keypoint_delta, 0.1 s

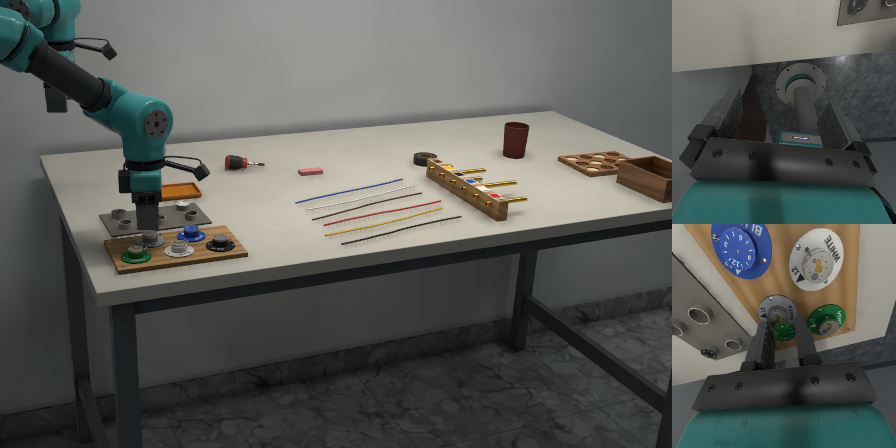R -322 615 1509, 0 100 0, 21 0 -98, 27. L -536 460 1749, 0 100 0, 13 0 -99, 94. Camera 674, 1 38 93, 100 -4 0

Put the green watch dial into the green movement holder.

R496489473496500491500500506 L500500500
